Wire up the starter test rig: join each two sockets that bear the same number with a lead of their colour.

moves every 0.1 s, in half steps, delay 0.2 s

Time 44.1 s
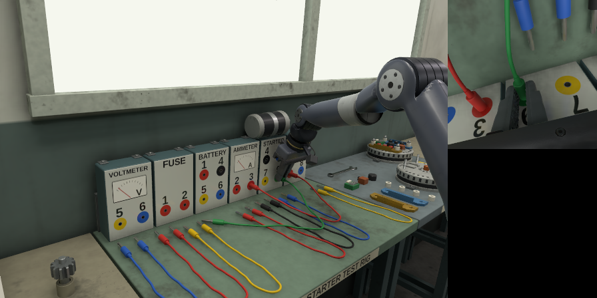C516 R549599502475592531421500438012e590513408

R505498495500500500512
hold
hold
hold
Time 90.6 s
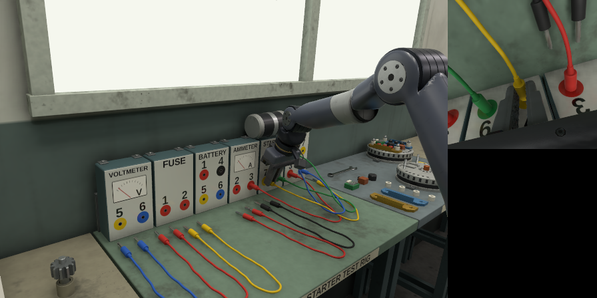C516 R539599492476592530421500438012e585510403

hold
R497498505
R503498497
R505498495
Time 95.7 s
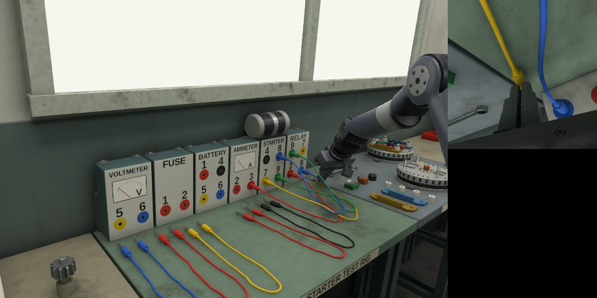C516 R586603514481584551406500466002e604511410

hold
hold
R502504500
R502510500
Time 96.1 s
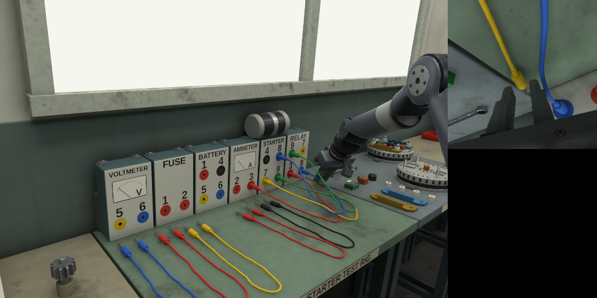C516 R585603514481584551406500466021e604511410

R501510498
R500504498
R500502498
hold
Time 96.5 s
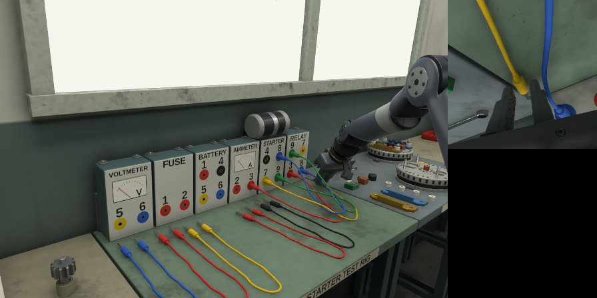C516 R586605514481584551406500466021e604512411

R493500496
R486498493
R484498492
R484498492
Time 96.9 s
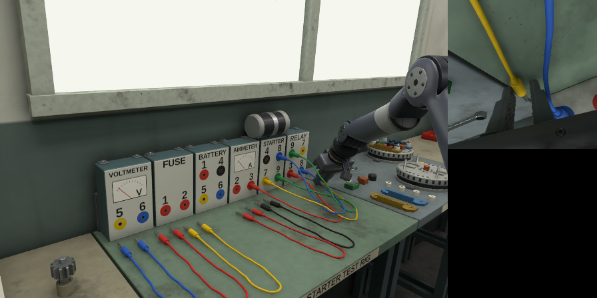C516 R584606513481584551406500466021e604512411

R490500494
R497502497
R501504498
R501506498
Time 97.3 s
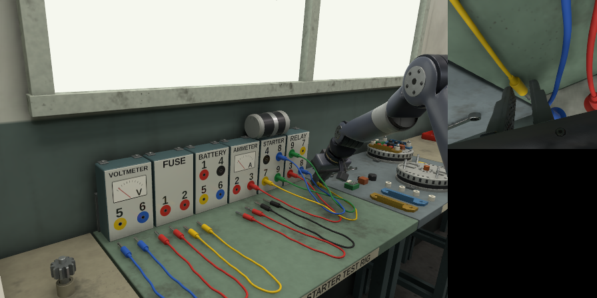C516 R582606513481584551406500466021e603512410

hold
hold
hold
hold
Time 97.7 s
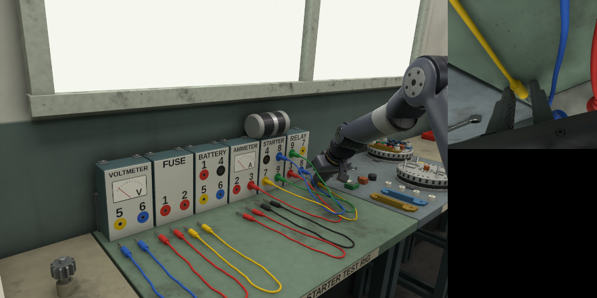C516 R583607513481584551406500466021e603512411

hold
R500500498500500500479
hold
hold
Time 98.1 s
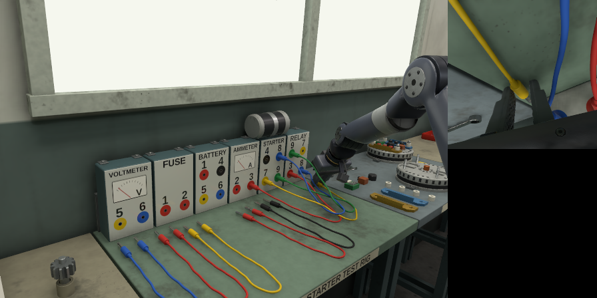C516 R582607513481584551406500466021e603512411

R500498498
hold
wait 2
R500482498500498500500
R500460498500494500500
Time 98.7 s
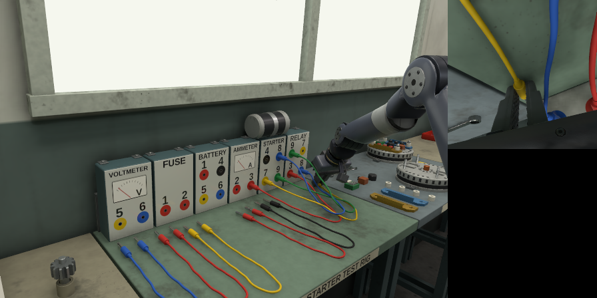C516 R582607512481584551406500466012e603512411

R498436499500482500500
R495422495500470500500
R492414492500464500500
R489422490500466498500
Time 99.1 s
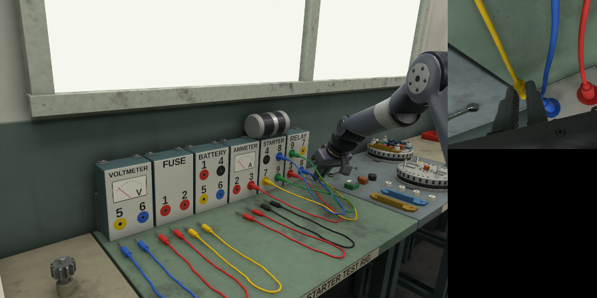C516 R582599512478584549408500460012e604510408

R488440493500476500500
R490462494500488500500
R497480497
hold
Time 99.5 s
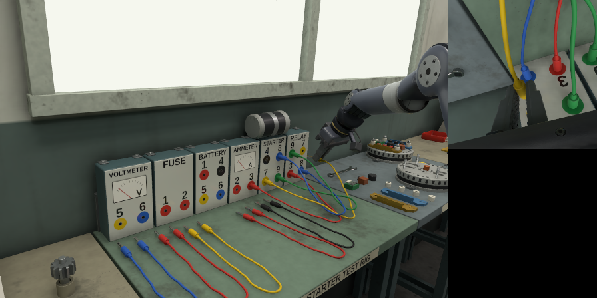C516 R579583511468584543420500440012e606507405

hold
hold
hold
R495500503
R490500509498500500500
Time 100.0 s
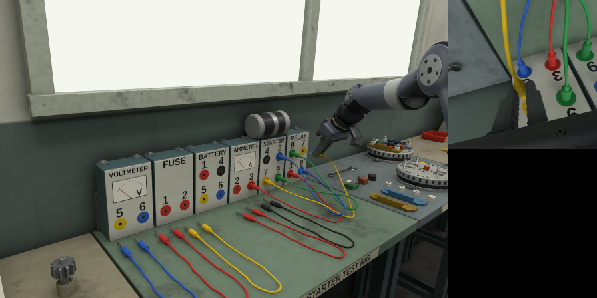C516 R579581511467584543421500438012e606506405

R488498511
R491498513
R489498515
R487498516
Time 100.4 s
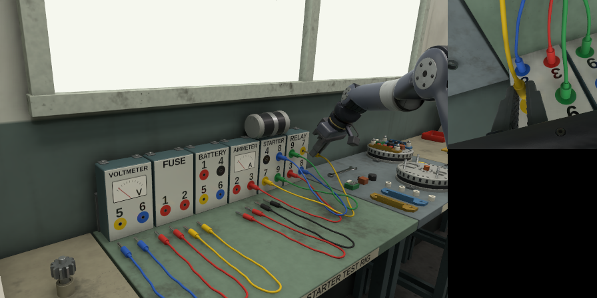C516 R577581513467585542421499438012e605508407

R487498516
R486498518
R483498523
R481498523
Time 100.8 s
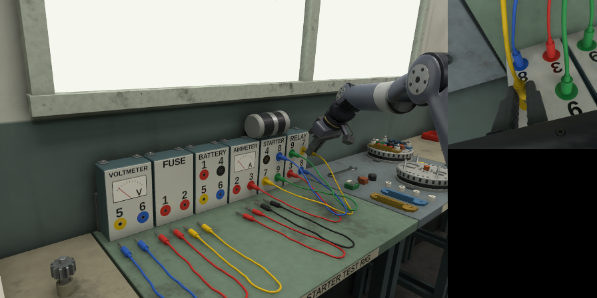C516 R574581517467585541421499438012e604511409

R480496526504500501500
R481498523
hold
hold
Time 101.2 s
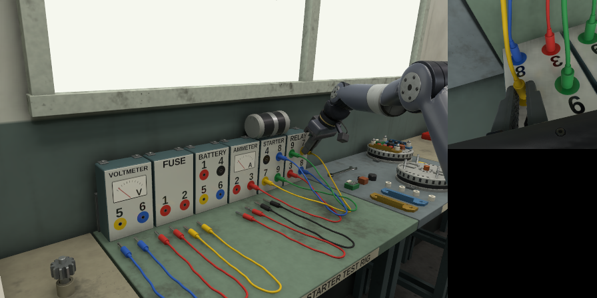C516 R572581520468586540422500438012e602515413

R497498505
R503498495
R504498493
hold
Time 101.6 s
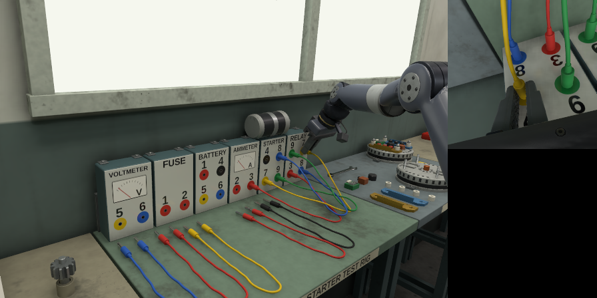C516 R572581520467585541421500438012e602515413

hold
R503498495498500500512
hold
hold
hold
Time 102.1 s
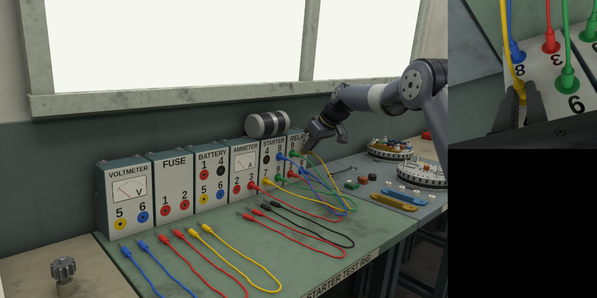C516 R572581520467584542421500438015e602513412

hold
hold
R505482488
R508468473
R487464450500500498500
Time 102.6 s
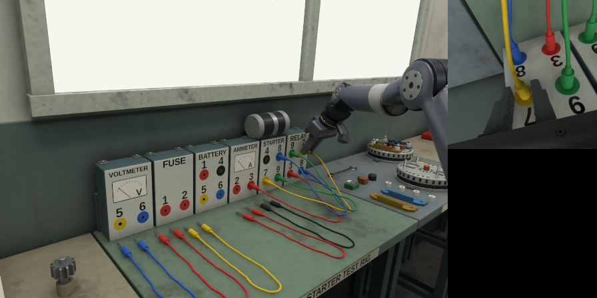C516 R572581519467585542421499438024e603514412

R459472428
R437484419498500499500
R428496417498500499500
R422502418498500499500
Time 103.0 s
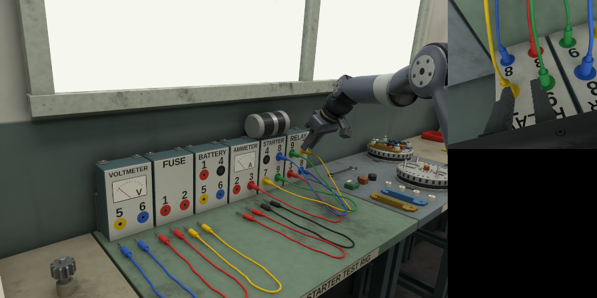C516 R569575510468585542421500438024e602505403

R422500418498500499500
R422500420498500499500
R425502422498500499500
R425502422496500499500
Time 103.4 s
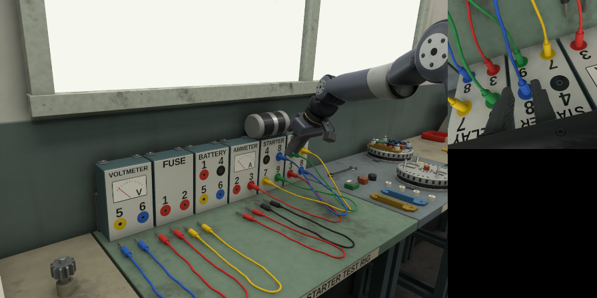C516 R552575492469586540421500439024e596498391

R422500420496500499500
R424500420
R424502420498500499500
R425500422498500499500
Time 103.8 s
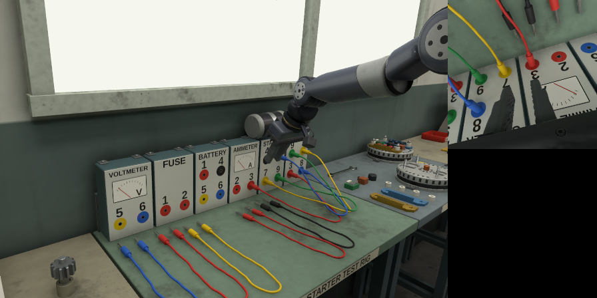C516 R535575475470587539421500439024e591494382

R422500420498500499500
R425502422496500499500
R422502420
R425500422498500499500
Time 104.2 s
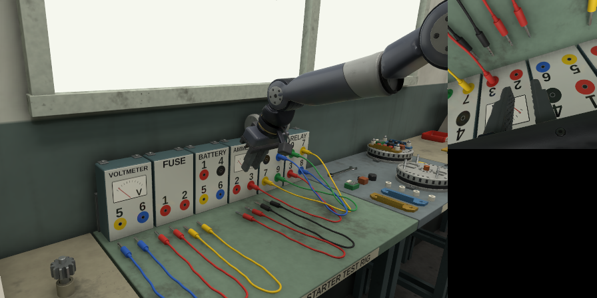C516 R519575458472588538421501439024e587493375

R425502422498500499500
R425518424496498499500
R433536430
R450558447498500499500
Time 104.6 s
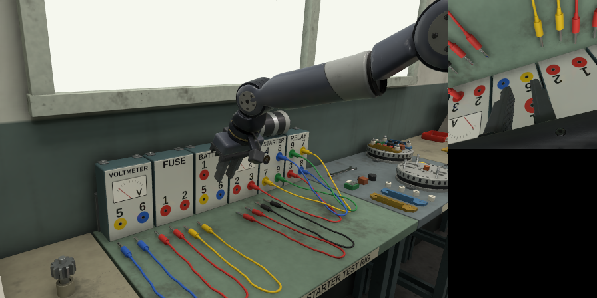C516 R502576440473589536420501439024e580493370

R466572461
R480562476498500500500
R488542484
R496518493
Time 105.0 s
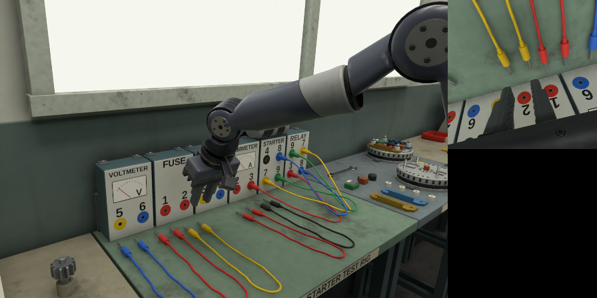C516 R490588428475590534420501439024e571497369

R501506498
hold
hold
hold
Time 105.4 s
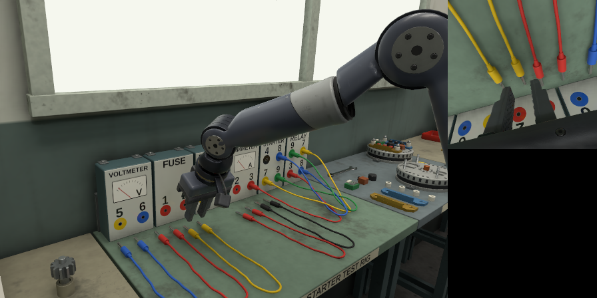C516 R488594426474590534421500439024e568499370

hold
hold
R504498501
hold
R502498501
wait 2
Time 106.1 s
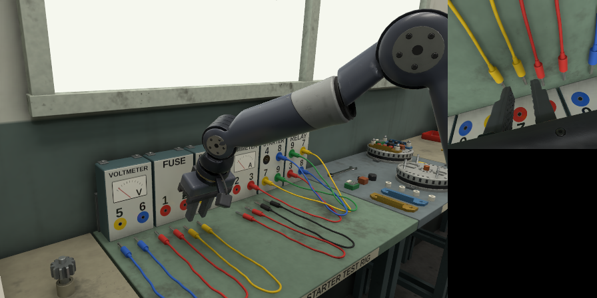C516 R488594426474590534421500439024e568499370

R506512499
R508526498
R503538503498498499500
R496544509
R493542512
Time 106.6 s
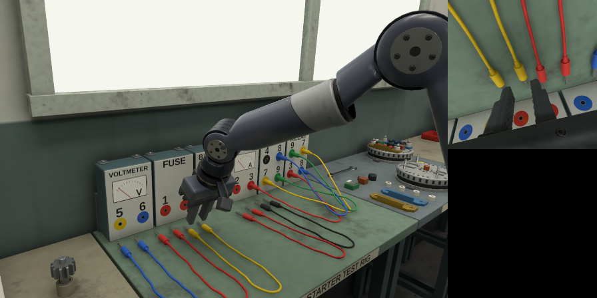C516 R489597426474590534421500439024e568499370

R494532510
R498518507
R499508502
hold
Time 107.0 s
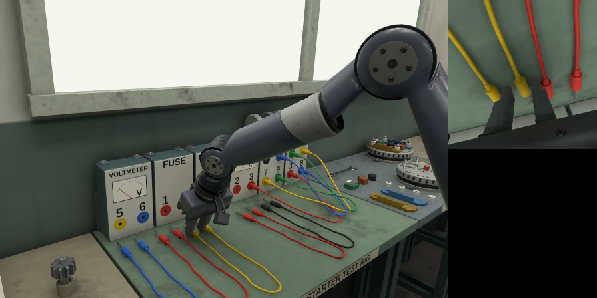C516 R487606428475591533421500439024e563503374

hold
R502498500500500500476
hold
hold
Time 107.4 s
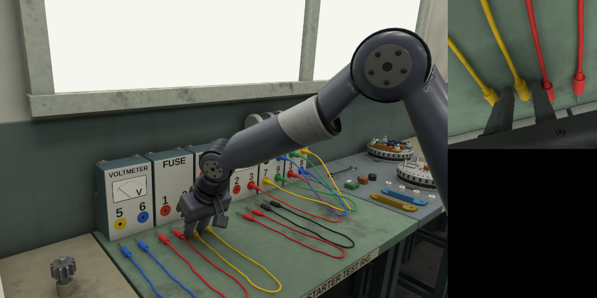C516 R487607429475591533421500439024e562504374

hold
hold
hold
R502484500
R498470499
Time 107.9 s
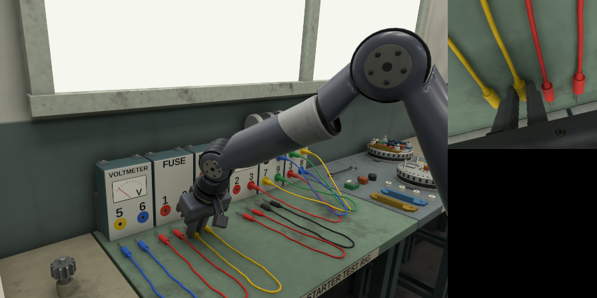C516 R487607429475591533421500439012e562504374

R480460484
R459460469
R440470457
R428488450500500502500
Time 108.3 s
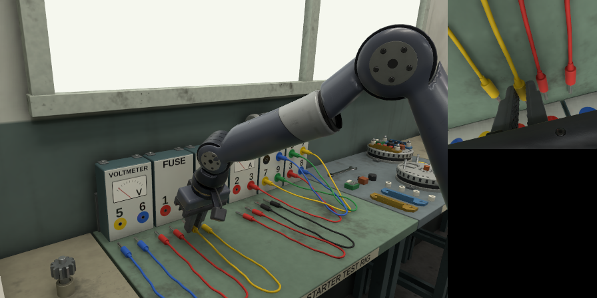C516 R485602428475591533421500439012e563503373

R421500448
R421500448
R426498459
R434498473
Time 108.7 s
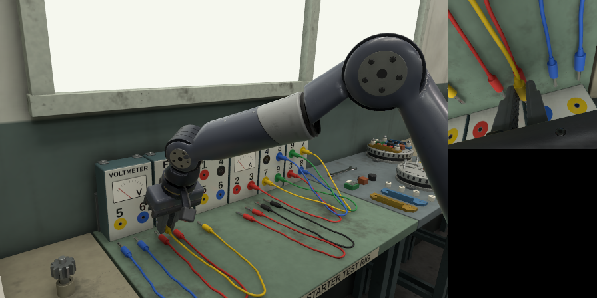C516 R470599417474591533421500439012e555507369

R455498493
R475498508
R490496511
hold
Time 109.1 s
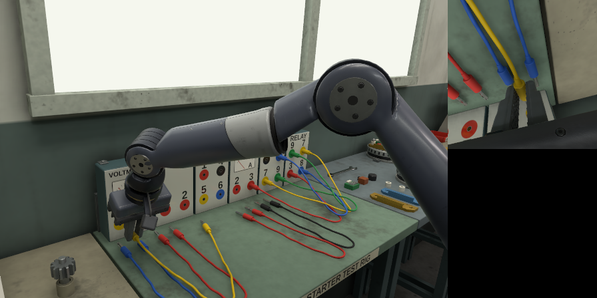C516 R456599411475591533421500439012e546515367

hold
hold
R500500502
R497500505498500499500
R494498510
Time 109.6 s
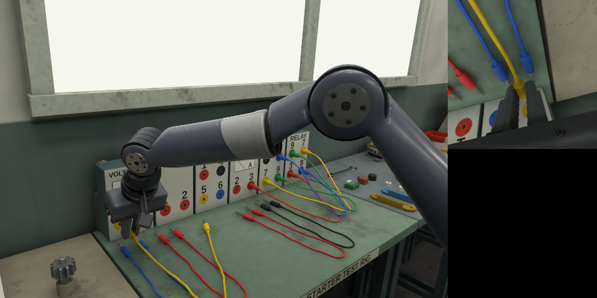C516 R454599413474591533421500439012e545516368

R493498514
R492498516
R490498517
R488498519
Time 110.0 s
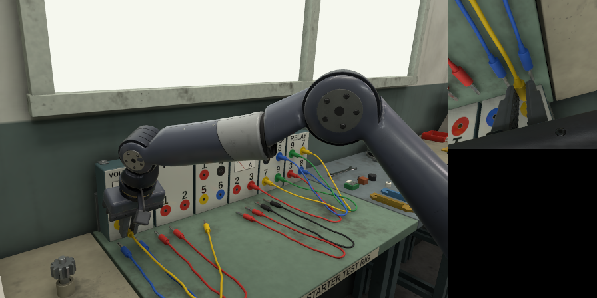C516 R452599415475591532421500438012e544518369

R486498520
R485498522
R483498525
R483498525
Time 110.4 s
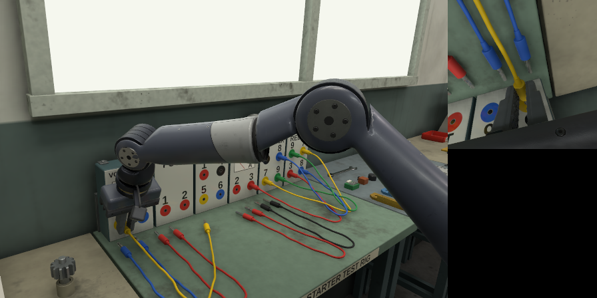C516 R450599418475592532421500438012e542522372

R487498522
R490498517
R491498515
R497498505
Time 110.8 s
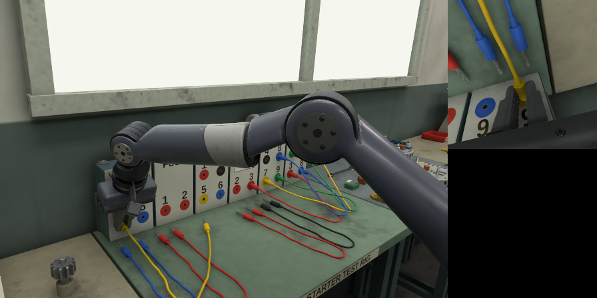C516 R448599421476592530421500438012e539527373

R503498497
R505498497
R505498497
hold
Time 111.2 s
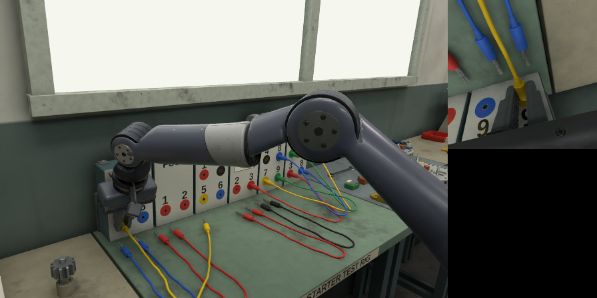C516 R448599421475592532421500438012e540525373

hold
R505498497500500500512
hold
hold
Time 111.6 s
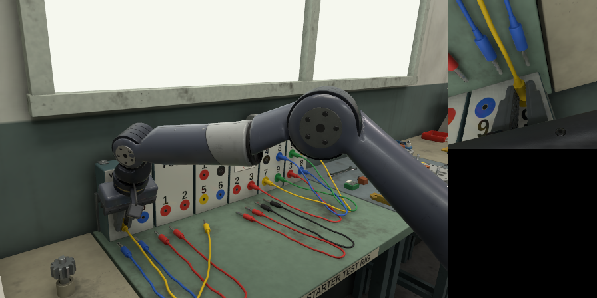C516 R448599421474591532421500438012e540524373

hold
hold
hold
R509484494
R522472488500502500500
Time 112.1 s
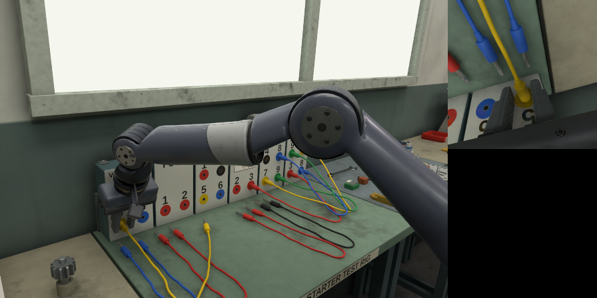C516 R448599420474591532421500438024e541524372

R550466494500508500500
R578470505500516500500
R596482521502522501500
R603496532502524500500
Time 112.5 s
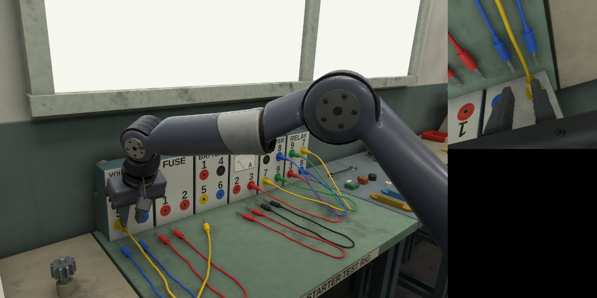C516 R455594419476591533419500442024e545518371

R606502537500524500500
R602504538500524500500
R598504537500522500500
R588502532500520500500
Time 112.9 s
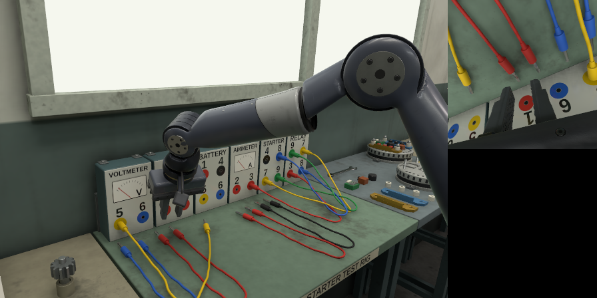C516 R477593426482591538410500457024e557506371

R565500523502516500500
R543500514502510500500
R522500507
hold
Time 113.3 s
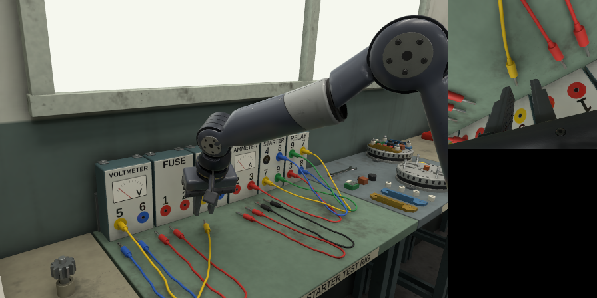C516 R493594432487590540405500469024e566500371

hold
hold
hold
R503512495500504500500
R503526495500510500500
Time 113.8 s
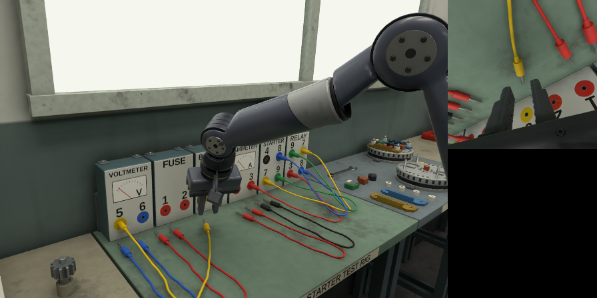C516 R495594433487590541405500470024e567500371

R500538502500514500500
R500546508500514500500
R499542513500510500500
R499530513
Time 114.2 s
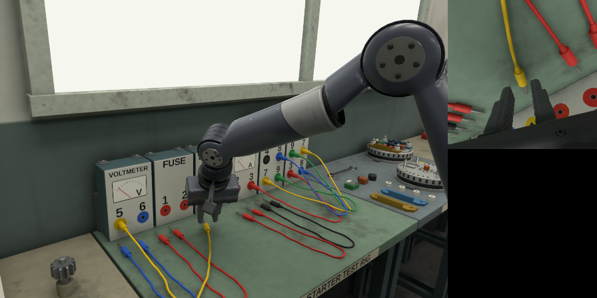C516 R495600433491590542403500478024e565502372

R500518510
R501508506
R502502501
hold
